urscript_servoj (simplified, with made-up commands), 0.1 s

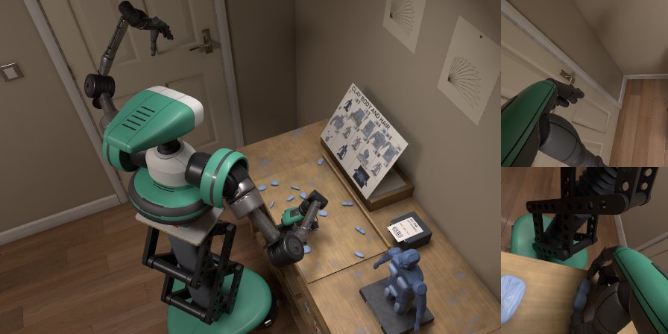R joints -26 49 6 104 81 -90 -114, 212 -342 16, 0 0 -100, -44 90 0, 35, tips 15 12 111, 15 81 112, 6 44 75, -10 40 66, -22 39 59. L joints 106 57 -46 96 79 -115 32, 431 306 629, 0 0 -100, -100 0 0, 96, tips 15 12 123, 21 -106 124, 4 -106 125, -13 -107 122, -28 -104 102. Torso joints 331. Base. Camera -758 -822 1633, 56 37 -74, 47 -88 -9
right: servoj([-0.4549, 0.8503, 0.1123, 1.8170, 1.4219, -1.5638, -1.9947])
right: rq_move(162)
right: set_thumb([0.015, 0.012, 0.111])
right: set_index([0.015, 0.081, 0.112])
right: set_middle([0.006, 0.044, 0.075])
right: set_ring([-0.010, 0.040, 0.066])
right: set_little([-0.022, 0.039, 0.059])
left: servoj([1.8557, 0.9954, -0.8048, 1.6773, 1.3809, -2.0023, 0.5562])
left: rq_move(0)
left: set_thumb([0.015, 0.012, 0.123])
left: set_index([0.021, -0.106, 0.124])
left: set_middle([0.004, -0.106, 0.125])
left: set_ring([-0.013, -0.107, 0.122])
left: set_little([-0.028, -0.104, 0.102])
set_torso([0.331])
set_base([0.000, 0.000, 0.0000])

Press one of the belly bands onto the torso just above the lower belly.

right: servoj([-0.4407, 0.8425, 0.0914, 1.7926, 1.4109, -1.5530, -2.0094])
right: rq_move(163)
right: set_thumb([0.015, 0.013, 0.110])
right: set_middle([0.007, 0.044, 0.075])
right: set_ring([-0.010, 0.041, 0.066])
right: set_little([-0.021, 0.039, 0.059])
set_base([0.000, 0.000, 0.0001])
